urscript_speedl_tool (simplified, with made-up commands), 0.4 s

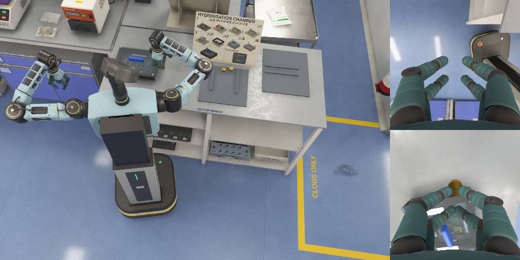R -171 1533 1292, 1 100 0, -34 1 -94, 8, tips 18 -11 131, 19 13 131, -19 6 128, -19 -6 128. L -711 1499 1105, 0 100 0, 99 0 -14, 21, tips 19 19 131, 19 -19 131, -19 -19 131, -19 18 131. Base. Camera 1660, 2 88 48, 100 -3 0

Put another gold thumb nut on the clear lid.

right: speedl(in_tool([-0.096, 0.061, 0.034, -0.01, 0.01, -0.06]), a=5)
right: rq_move(255)
right: set_thumb([0.000, 0.000, 0.000])
right: set_index([0.000, 0.000, 0.000])
right: set_middle([0.000, 0.000, 0.000])
right: set_ring([0.000, 0.000, 0.000])
left: speedl(in_tool([0.000, -0.001, 0.000, 0.00, 0.00, 0.00]), a=5)
left: rq_move(206)
left: set_thumb([0.000, 0.000, 0.000])
left: set_index([0.000, 0.000, 0.000])
left: set_middle([0.000, 0.000, 0.000])
left: set_ring([0.000, 0.000, 0.000])
set_base([0.000, 0.000, 0.000])
